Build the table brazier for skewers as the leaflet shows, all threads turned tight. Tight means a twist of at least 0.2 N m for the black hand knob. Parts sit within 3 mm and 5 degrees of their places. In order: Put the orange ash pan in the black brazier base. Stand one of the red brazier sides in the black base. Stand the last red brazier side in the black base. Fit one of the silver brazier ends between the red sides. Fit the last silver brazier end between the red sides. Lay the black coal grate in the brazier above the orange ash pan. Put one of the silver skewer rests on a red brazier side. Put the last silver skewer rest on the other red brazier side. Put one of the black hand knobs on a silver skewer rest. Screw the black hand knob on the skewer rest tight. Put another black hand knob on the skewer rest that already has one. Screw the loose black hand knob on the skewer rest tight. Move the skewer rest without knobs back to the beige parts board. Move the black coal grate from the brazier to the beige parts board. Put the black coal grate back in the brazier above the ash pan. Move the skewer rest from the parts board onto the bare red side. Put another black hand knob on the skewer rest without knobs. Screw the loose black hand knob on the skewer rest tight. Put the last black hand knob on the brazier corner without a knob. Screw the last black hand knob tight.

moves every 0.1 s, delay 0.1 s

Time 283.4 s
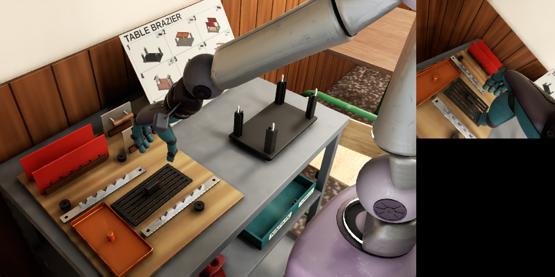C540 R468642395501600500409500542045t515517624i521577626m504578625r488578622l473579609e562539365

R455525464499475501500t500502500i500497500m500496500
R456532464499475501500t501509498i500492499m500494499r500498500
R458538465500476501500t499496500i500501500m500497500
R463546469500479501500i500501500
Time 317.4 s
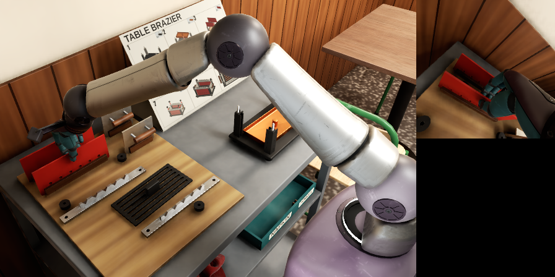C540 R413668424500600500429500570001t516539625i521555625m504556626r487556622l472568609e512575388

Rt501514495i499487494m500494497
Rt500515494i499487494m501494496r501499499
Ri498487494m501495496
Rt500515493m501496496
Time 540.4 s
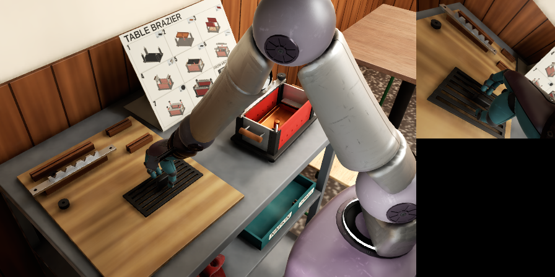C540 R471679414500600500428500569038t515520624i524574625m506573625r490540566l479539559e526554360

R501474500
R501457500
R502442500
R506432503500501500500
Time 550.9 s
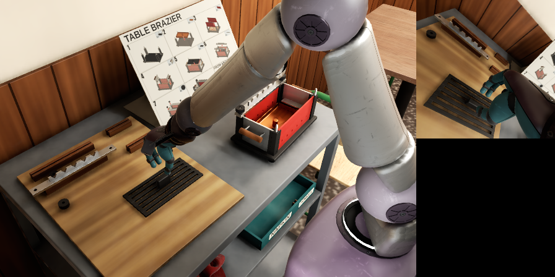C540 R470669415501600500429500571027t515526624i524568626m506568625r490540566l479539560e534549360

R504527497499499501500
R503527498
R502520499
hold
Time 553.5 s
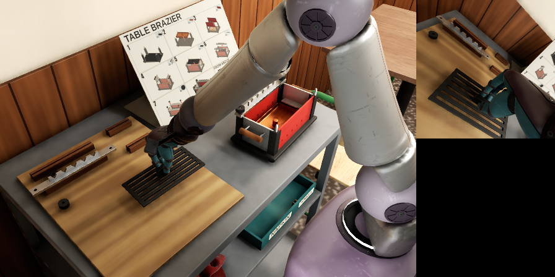C540 R472663415500600499428500570007t515534626i521557627m503555626r490540566l479539560e541545362

R536437524
R548451532500498500500
R557469538500498500500
R562482541500498500500
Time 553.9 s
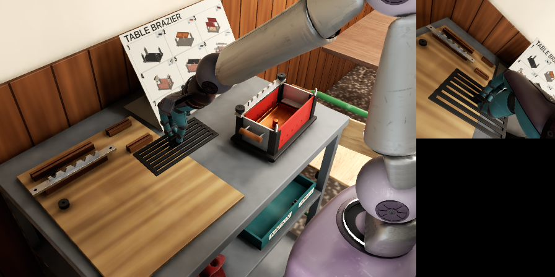C540 R484647423500600500428500569007t515534626i521557627m503555626r490540566l479539560e561539366

R564491542500498500500
R565495543500498500500
R566498544500497500500
R567498545
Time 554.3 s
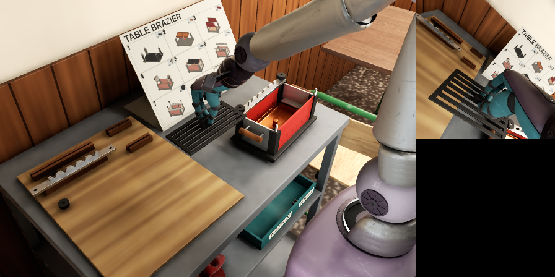C540 R500645435500600499426500568007t515534626i521557627m503555626r490540566l479539560e569538368

R568498546501497500500
R568498546
R568498546501498500500
R568499545501498500500
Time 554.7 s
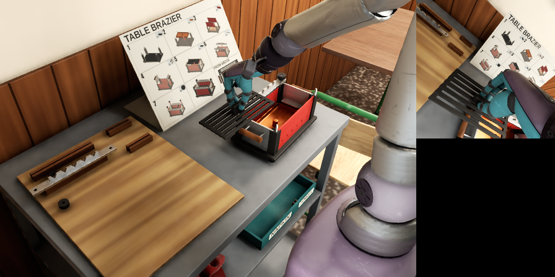C540 R522645451500600499425500566007t515534626i521557627m503555626r490540566l479539560e575539373

R566499544500498500500
R564499542500498500500
R555498536500498500500
R544499528
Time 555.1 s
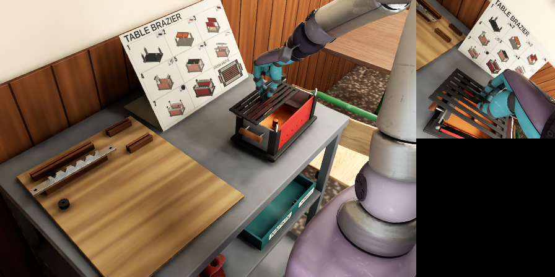C540 R539645463500600499423500564007t515534626i521557627m503555626r490540566l479539560e577540379

R531502519
R521506513
R513512507
R508515504
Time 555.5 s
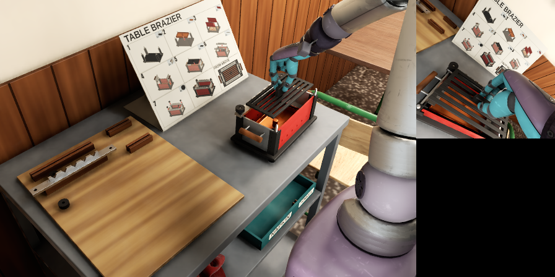C540 R549647470500600499423500563007t515534626i521557627m503555626r490540566l479539560e581542386

R504514501
hold
hold
hold
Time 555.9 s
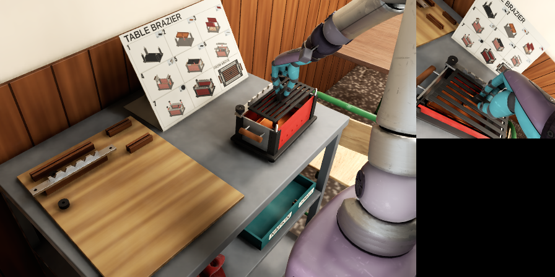C540 R550651471500600499423500564007t515534626i521557627m503555626r490540566l479539560e581543388

hold
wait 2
R500498498
hold
R499498498
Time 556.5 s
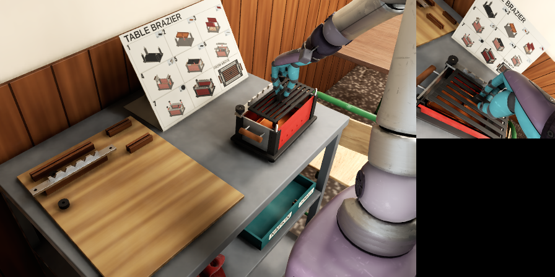C540 R550651471500600499423500564007t515534626i521557627m503555626r490540566l479539560e581543389

hold
hold
hold
R500498499499498501500
R500498499497496502500
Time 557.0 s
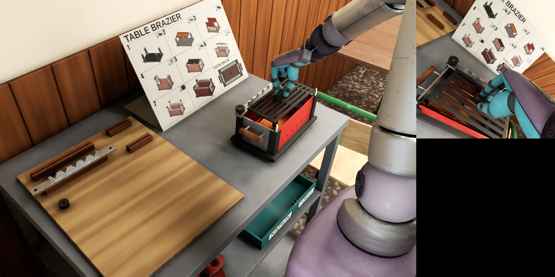C540 R550651470500600499423500563007t515534626i521557627m503555626r490540566l479539560e581543388

R500498500495494503500
R500498500495494503500
R500498500496495503500
R500499499
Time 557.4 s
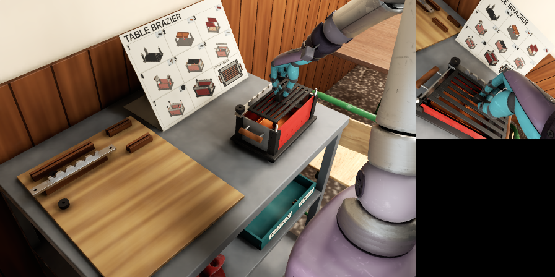C540 R549651470497600495419501559007t515534626i521557627m503555626r490540566l479539560e582545391

hold
hold
R500498499
hold
hold
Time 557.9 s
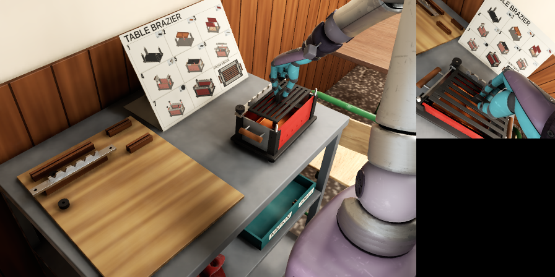C540 R549651470496600493418501557007t515534626i521557627m503555626r490540566l479539560e583545392

R500505500
R500513500500501500500
R500520500500501501500
R500523499501501503500
R501524498504500505500
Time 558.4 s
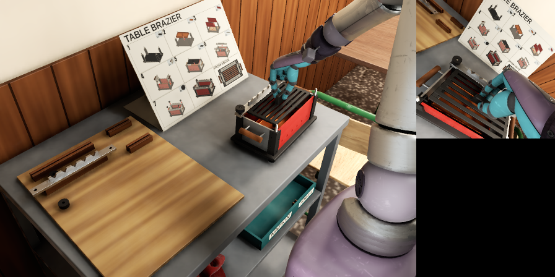C540 R549656471496600493419500558007t515534626i521557627m503555626r490540566l479539560e584547396

R502524498506500507500
R502521498506500506500
R501517498504500505500
R500514498
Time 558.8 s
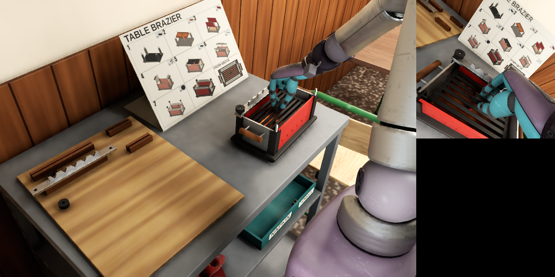C540 R549663471489599498419492558007t515534626i521557627m503555626r490540566l479539560e590550400

R500511499
R500507499
R501503499
hold
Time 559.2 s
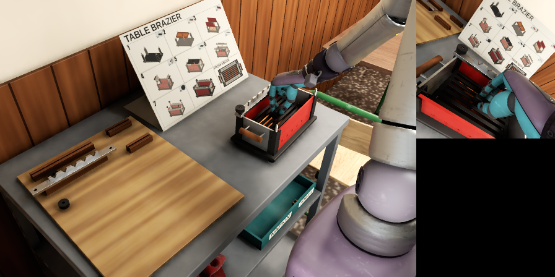C540 R549667471488599499419490558007t515534626i521557627m503555626r490540566l479539560e591551402

hold
hold
R500500499t499503499i500496499m501500500
Rt500499500i500499500m500499500
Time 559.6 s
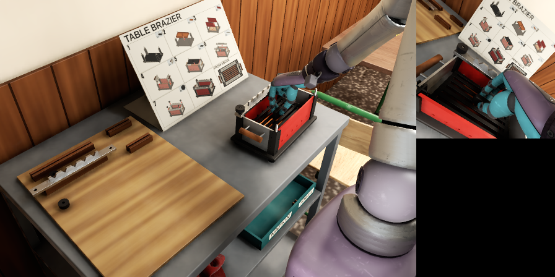C540 R549667471488599499419490558007t515534626i521557627m503555626r490540566l479539560e592552403

Rt500498500i500502500m499502500
Rt500497500i499504500m499504500
Rt500494499i500511500m500509499
Rt500496499i501507499m502506500
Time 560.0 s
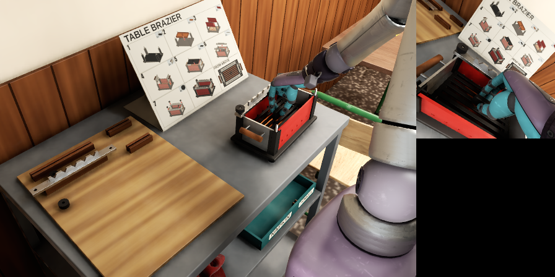C540 R549667471488599499419490558012t515531626i521559627m502557626r490540566l479539560e592552403

Rt500499499i502503499
Ri502498499m503503501
Rt500502500m502502500
Rt500502500m503502500
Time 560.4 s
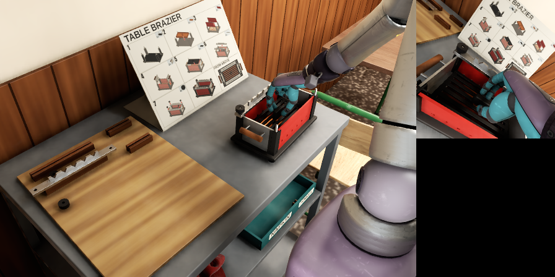C540 R549667471487599499419490558020t515529625i523564626m505562625r490540566l479539560e592552403

hold
Rm502503500
R500500499
hold
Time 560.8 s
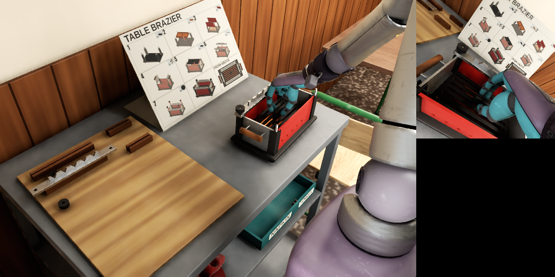C540 R549667471487599499419490558018t515530625i524564626m508563625r490540566l479539560e592552403

hold
R500496499t500492500i500508500m501512501
R500490498m501514501
R500482498m500515501
R500475498m500512500
R500470499m499509500
